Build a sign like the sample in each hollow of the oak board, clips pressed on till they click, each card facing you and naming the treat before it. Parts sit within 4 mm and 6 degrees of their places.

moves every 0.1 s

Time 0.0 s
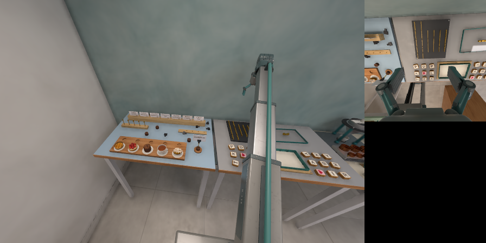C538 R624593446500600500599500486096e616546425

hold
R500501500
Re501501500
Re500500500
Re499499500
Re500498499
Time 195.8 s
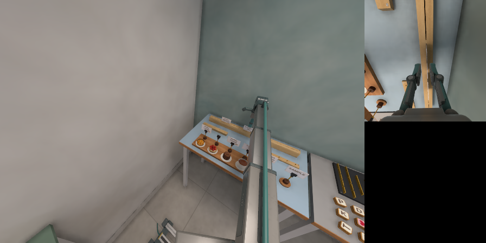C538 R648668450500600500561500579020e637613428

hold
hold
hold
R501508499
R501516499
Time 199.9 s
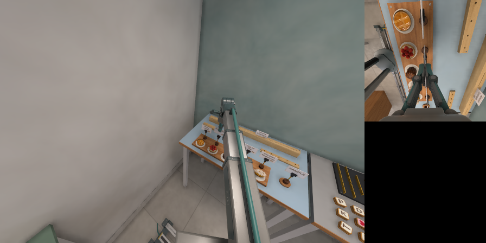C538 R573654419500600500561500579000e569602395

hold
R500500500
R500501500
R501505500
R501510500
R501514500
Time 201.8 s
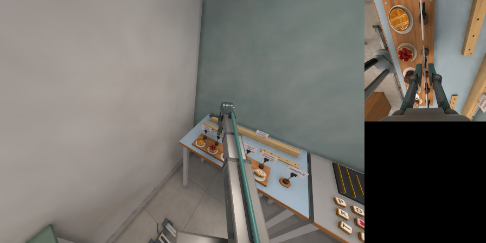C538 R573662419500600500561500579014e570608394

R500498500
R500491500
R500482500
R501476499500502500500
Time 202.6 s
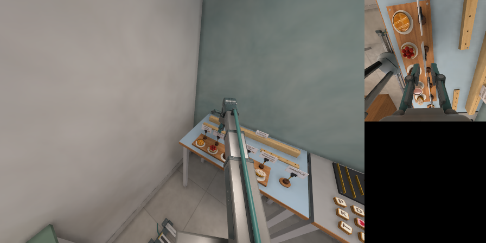C538 R574653418498600501567500574026e572601392

R510493475509540506500
R512493472511546506500
R514493470512548506500
R514493470513549504500
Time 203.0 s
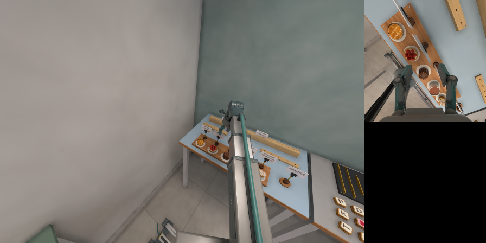C538 R577651409495599514594500535060e575600377

R515493469514549502500
R515493469514549500500
R514493470514549499500
R514493471513547497500
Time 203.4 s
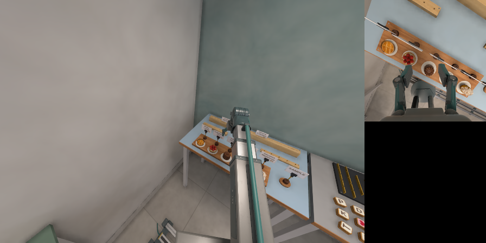C538 R582649400505596529598500483060e574600360

R513494474512543496500
R511495478509535496500
R508496484507526497500
R506498490504516498500
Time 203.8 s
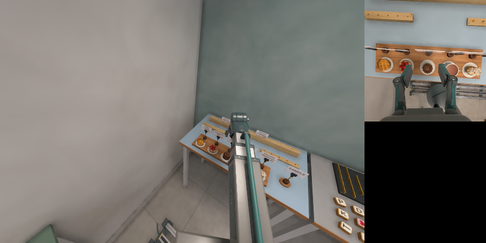C538 R586647392522591534583500445060e569601349

R503499495
hold
hold
hold
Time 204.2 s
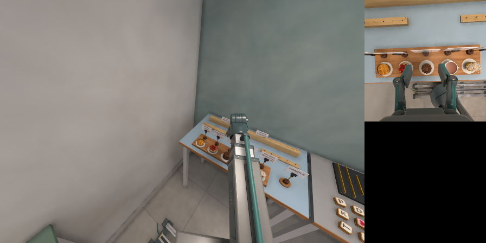C538 R587647391525591534579501439060e568601348

R498501504498506501464
R496502508497513502500
R492504516495525505500
R489505522494536507500
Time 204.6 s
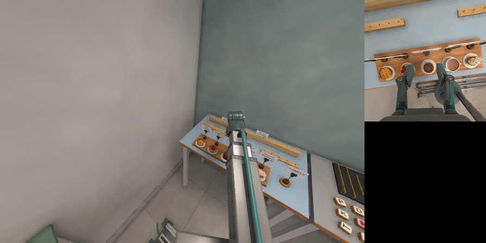C538 R585647394527592527569501427046e566601353

R486507527493544510500
R484507530493549512500
R483507532495552514500
R483507533497553515500
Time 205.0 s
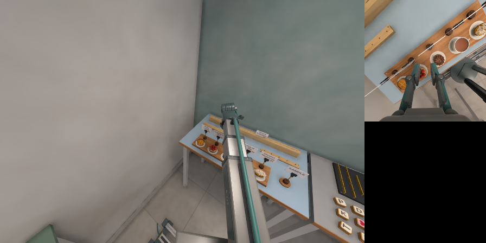C538 R580649403524597507524501403024e564600372

R483508533499554515500
R483508533500553515500
R483507532502552514500
R484506530504548513500
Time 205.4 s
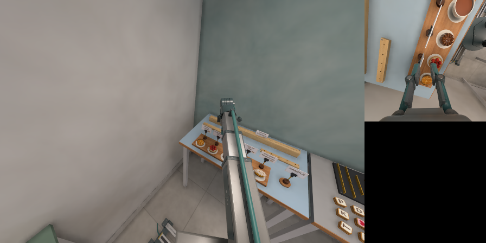C538 R575652413509600497468501405024e566600389

R487505525504539510500
R491504519504529508500
R495503511503518505500
R497501506
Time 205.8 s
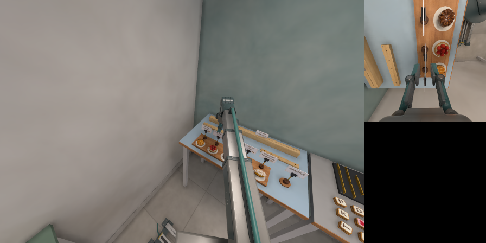C538 R572653419501600500440500420024e568601395

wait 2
R500500500
hold
R500502500
R501509499
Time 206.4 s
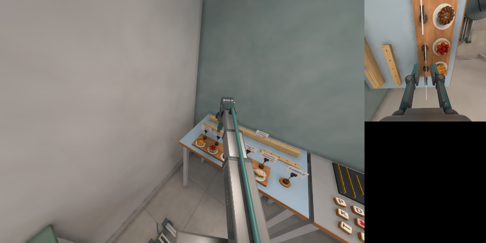C538 R572653419500600500439500421024e568601395

R501517498
R501523498
R501524499
R501518499
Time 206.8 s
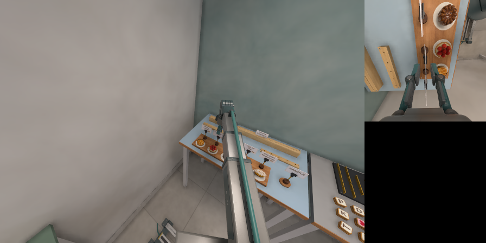C538 R572658419500600500439500421024e569606394

hold
hold
hold
R500500501500500500476
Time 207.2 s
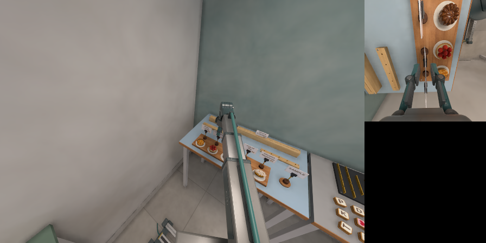C538 R572661418500600500439500421024e569608394

hold
hold
hold
hold
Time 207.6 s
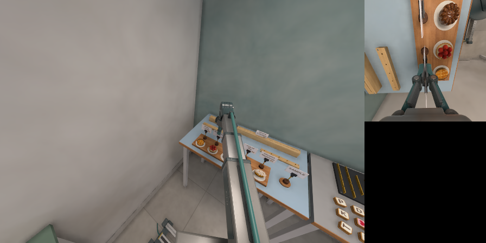C538 R572661419500600500439500421001e569608394

hold
hold
hold
R500499500
R499493500
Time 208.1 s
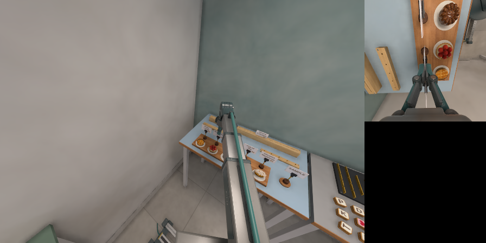C538 R572661419500600500439500421000e569608394

R499485501
R500480502
R502478502
R503484501
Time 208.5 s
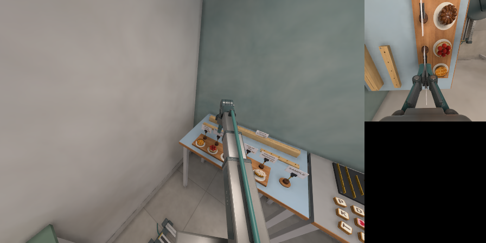C538 R572656419500600500439500421000e569603395

hold
hold
hold
hold
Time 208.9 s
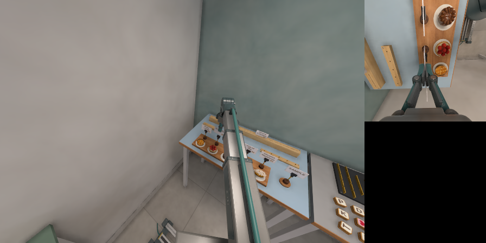C538 R573654419500600500439500421000e569601395

R500505499
R501510498
R501514498
R501516499
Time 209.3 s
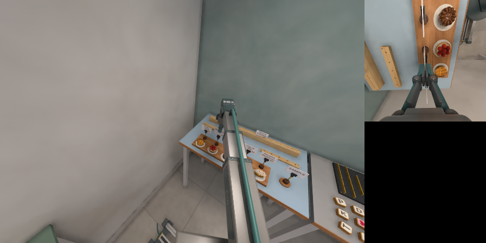C538 R573656419500600500439500421000e569603394

R500516500
R500515500
R500511500
hold
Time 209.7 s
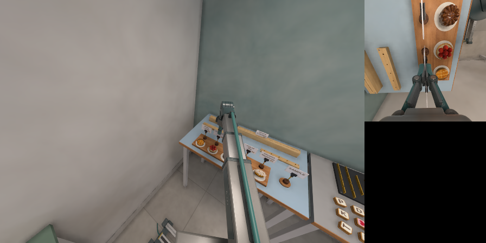C538 R573661419500600500439500421000e570607394

hold
hold
hold
R500500500500500500510
R500500500500500500508
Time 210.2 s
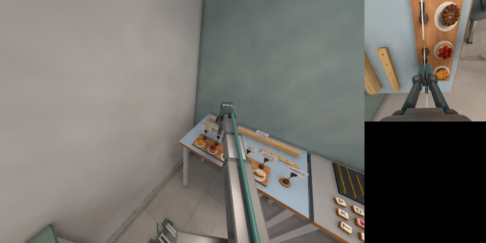C538 R573661419500600500439500421000e570608394

hold
hold
hold
hold
R500496500
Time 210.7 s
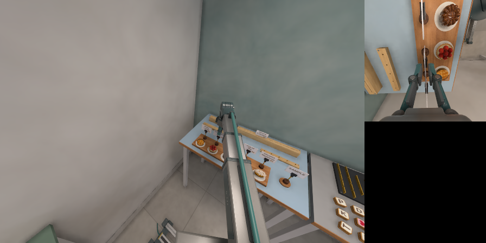C538 R573661419500600500439500421014e570608394

R500487500
R500479499500499500500
R501475498500497499500
R502477494499491498540
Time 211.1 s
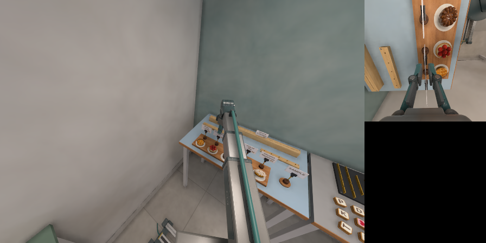C538 R573657419500600500439500420014e570604394

R505484489497483496540
R508489483496473493540
R511493477495464490540
R513494473496457488540
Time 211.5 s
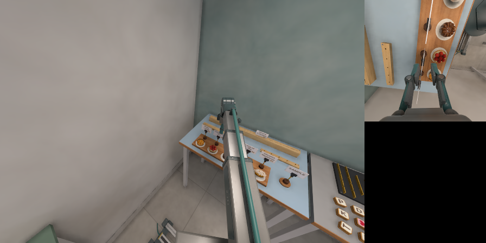C538 R575652414506600498460501408032e568600391

R514493470497453487500
R515493469499451486500
R515492469500450486500
R515493470502450486500
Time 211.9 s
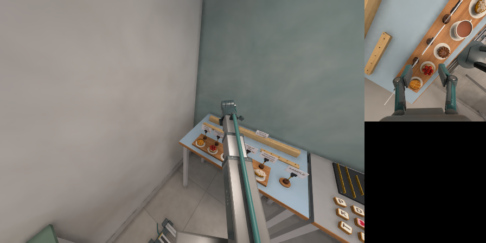C538 R579650406519598502503501400060e565599379

R514493470504450486500
R514493471505452487500
R513493472506455488500
R511494477506461491500
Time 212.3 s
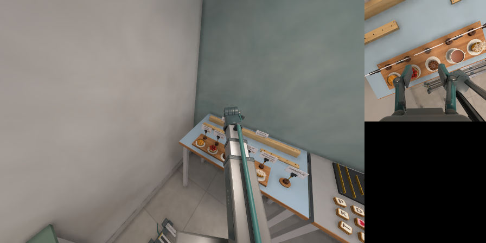C538 R584648397528594518553501415060e565600360

R508495482505470493500
R505497489504479496500
R503498494
hold
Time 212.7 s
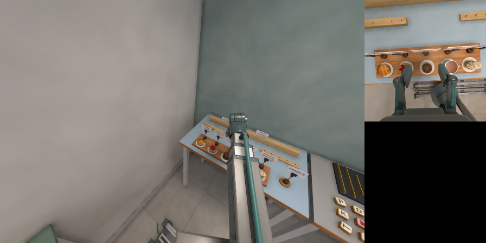C538 R586647392526591532578500437060e567601349

hold
hold
hold
hold
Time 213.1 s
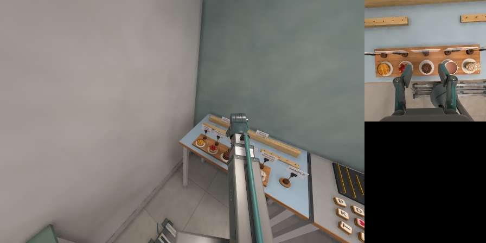C538 R587646391525591534579501439060e568601348

hold
hold
hold
hold
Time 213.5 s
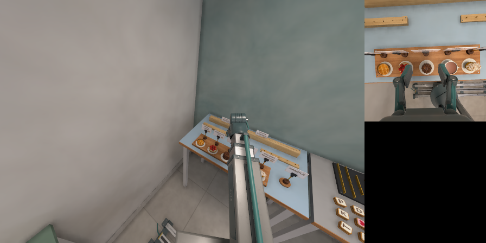C538 R586646391525591533579501439060e568601348

done
